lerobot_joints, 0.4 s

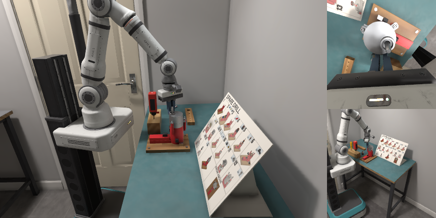R joints -10 11 130 1 38 56, 433 71 161, 1 1 -100, -72 -70 -1, 7. Torso joints 535. Camera 667 -790 564, -28 88 -39, 96 28 -5
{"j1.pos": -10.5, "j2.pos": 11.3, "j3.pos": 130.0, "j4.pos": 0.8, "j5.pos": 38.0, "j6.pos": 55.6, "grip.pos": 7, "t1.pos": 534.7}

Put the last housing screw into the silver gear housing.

{"j1.pos": -10.5, "j2.pos": 10.9, "j3.pos": 130.0, "j4.pos": 0.7, "j5.pos": 38.4, "j6.pos": 55.7, "grip.pos": 20, "t1.pos": 535.0}
